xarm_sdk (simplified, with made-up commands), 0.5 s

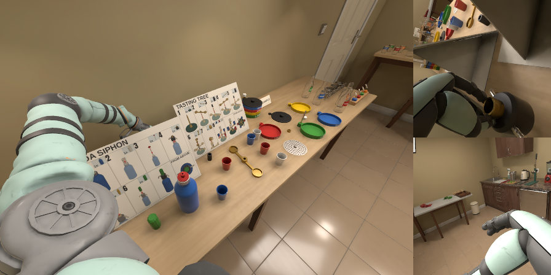R 500 -576 619, 80 23 -56, 29 -96 1, 81, tips 13 -10 103, 18 89 104, 3 90 105. L 429 647 108, 11 32 -94, -75 64 13, 2, tips 12 -30 103, 19 -55 105, 4 -35 102. Base. Head 34 38. Camera 97 50 646, 60 44 -66, 56 -83 -4
right.set_servo_cartesian([500.3, -575.9, 618.7, 178.9, -56.2, 17.8])
right.set_gripper_position(850)
right.move_thumb(12.6, -10.4, 103.3)
right.move_index(17.8, 89.0, 104.3)
right.move_middle(3.4, 89.6, 105.3)
left.set_servo_cartesian([428.7, 646.9, 108.5, 172.2, 18.4, -132.9])
left.set_gripper_position(19)
left.move_thumb(12.0, -30.5, 103.1)
left.move_index(19.4, -55.1, 105.5)
left.move_middle(3.5, -34.7, 102.4)
base.move(0.0, 0.0, 0.0)
head.move(34.4, 38.4)

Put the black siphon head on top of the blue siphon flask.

right.set_servo_cartesian([500.0, -576.2, 618.6, 179.0, -56.2, 17.6])
right.move_thumb(12.6, -10.3, 103.3)
left.set_servo_cartesian([419.8, 635.9, 178.9, 172.3, 18.3, -132.9])
left.set_gripper_position(0)
left.move_thumb(16.5, -53.2, 93.7)
left.move_index(16.3, -32.7, 96.8)
left.move_middle(4.6, -29.5, 100.5)
